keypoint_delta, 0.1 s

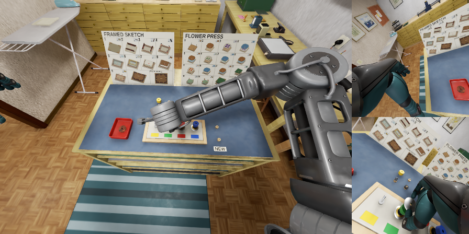R -36 473 281, 1 100 0, 5 0 100, 20, tips 17 22 107, 17 69 108, 6 44 67, -10 41 60. L -412 218 185, 0 100 0, 41 0 -91, 96, tips 15 12 123, 21 -106 124, 4 -106 125, -13 -107 122. Base. Head -24 58. Camera 1430, 0 85 53, 100 0 0

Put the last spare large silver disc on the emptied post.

R459506499501500505494500496t500501500i500496499m500500501r500500500 L500500500 B500500500
